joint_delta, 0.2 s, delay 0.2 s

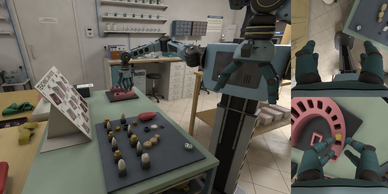R joints 56 115 -74 94 -77 74 62, 266 -627 78, 0 0 -100, -14 99 0, 27, tips 18 -21 131, 19 22 131, -19 21 131, -19 -21 131. L joints 98 34 -66 106 -74 115 -13, 397 105 280, 0 0 -100, 0 -100 0, 112, tips 19 66 131, 19 -66 131, -19 -66 131, -19 66 131. Torso joints 710. Base. Camera 868 197 418, -64 -67 -37, -72 69 0

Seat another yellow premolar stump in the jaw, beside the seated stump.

R482378618494441585577501t500500500i500500500m500501500r500500500 B500500500
